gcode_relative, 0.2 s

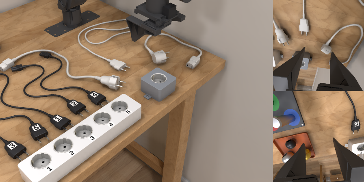R 399 -294 119, -3 0 -100, 3 100 0, 75. L 396 293 107, -3 1 -100, 1 100 1, 69. Camera 928 -301 585, -51 55 -66, 73 69 1

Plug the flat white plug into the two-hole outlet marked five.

T2 G91 G1 X-18.1 Y-8.3 Z-3.4 A0.2 B-2.5 C0.4 S66.4
